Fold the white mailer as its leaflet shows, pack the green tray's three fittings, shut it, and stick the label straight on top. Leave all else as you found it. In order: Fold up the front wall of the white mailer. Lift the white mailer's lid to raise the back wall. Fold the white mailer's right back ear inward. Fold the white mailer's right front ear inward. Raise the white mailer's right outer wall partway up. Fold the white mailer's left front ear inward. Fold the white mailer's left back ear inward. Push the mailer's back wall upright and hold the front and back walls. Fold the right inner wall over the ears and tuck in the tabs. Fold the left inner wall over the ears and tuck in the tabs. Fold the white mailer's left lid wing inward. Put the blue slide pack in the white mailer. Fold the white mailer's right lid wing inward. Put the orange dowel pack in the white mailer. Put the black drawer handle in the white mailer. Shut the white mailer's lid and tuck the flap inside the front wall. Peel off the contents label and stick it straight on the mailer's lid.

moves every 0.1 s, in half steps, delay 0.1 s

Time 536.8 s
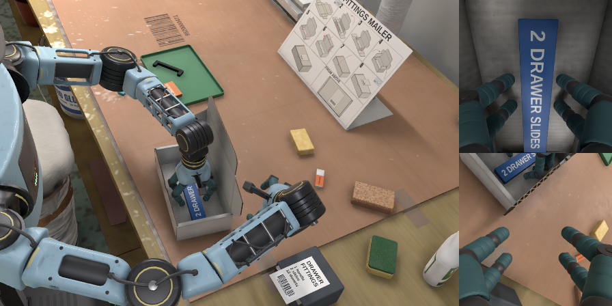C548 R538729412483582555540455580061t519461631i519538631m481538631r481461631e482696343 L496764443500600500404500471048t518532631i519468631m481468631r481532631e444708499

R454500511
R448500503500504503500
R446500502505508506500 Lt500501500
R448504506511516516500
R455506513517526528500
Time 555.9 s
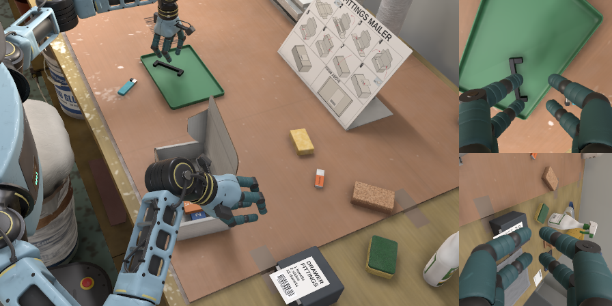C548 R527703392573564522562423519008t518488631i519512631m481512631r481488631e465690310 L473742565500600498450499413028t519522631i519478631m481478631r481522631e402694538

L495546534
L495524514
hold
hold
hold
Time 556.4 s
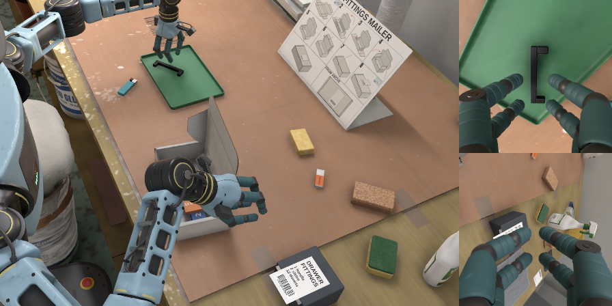C548 R527703392573564522562423519008t518488631i519512631m481512631r481488631e465690310 L473751574500600500455500410028t519522631i519478631m481478631r481522631e405697537

hold
hold
L498498496
L499498494
hold
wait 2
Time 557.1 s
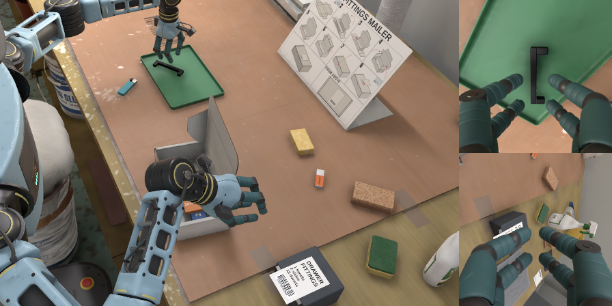C548 R528703392573564522562423519008t518488631i519512631m481512631r481488631e465690310 L473751574500600500456500410028t519522631i519478631m481478631r481522631e405697537

L500526500t500499500i500501500m500501500r500499500
L499552502t500495498i500507498m500506498r500493498
L499564502t500499500i500501500m500501500r500499500
L499556502500502500500t500496499i500506498m500506498r500493498
L498538499t500497501i500503501m500502501r500497501
L498524499m500503501r500496501
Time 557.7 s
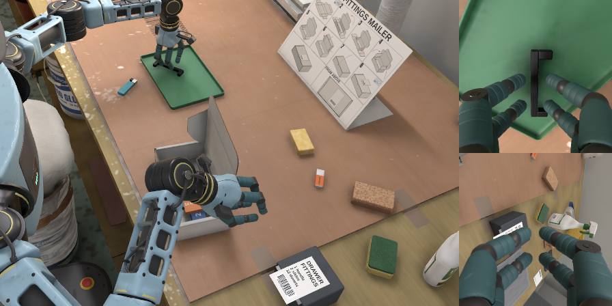C548 R528703392573564522562423519008t518488631i519512631m481512631r481488631e465690310 L473760575500600500455500411022t519520631i519481630m481481630r481518630e407700536

L497512498t500496501i500502501m500502501r500497501
Lt500495500i500504500m500504500r500496500
Lt500495500i500505500m500504500r500495500
Lt500494500m500504500r500495500
Lt500495500i500504500m500504500r500495500
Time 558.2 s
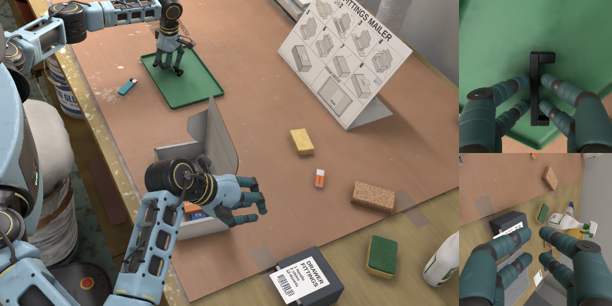C548 R527703392573564522562423519008t518488631i519512631m481512631r481488631e465690310 L473763574500600500455500411009t519512631i519487631m481486631r481512631e407701536

Lt500497498i500505498m500504498r500495498
Lt500492496i500514494m500513494r500487494
Lt500487493i500523488m500522489r500479488
L498492499t500485492i500524487m500523488r500477487
L498476499t500486493i500523488r500478488
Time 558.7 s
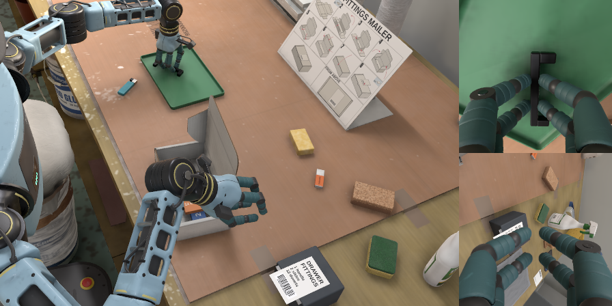C548 R528703392573564522562423519008t518488631i519512631m481512631r481488631e465690310 L473763575500600500455500411005t519510631i519489631m481488630r481510631e407701536

L499434494
L498394486500502500500e490460510
L494382455500514500500
L490396420500528500500
L487428385500542500500
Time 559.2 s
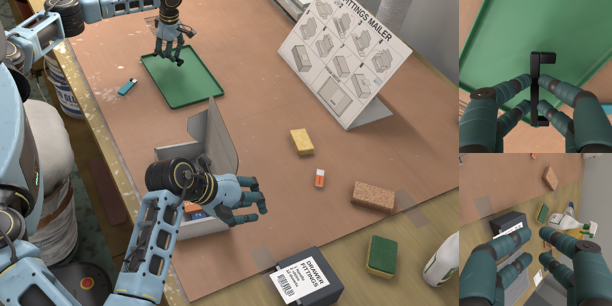C548 R528703392573564522562423519008t518488631i519512631m481512631r481488631e465690310 L473747571501600500451500413005t519510630i519489631m481488630r481509630e402695538

L485454364500550500500
L484478352499554502500
L484490348499554502500
L484498348499554502500
L484500348499554502500
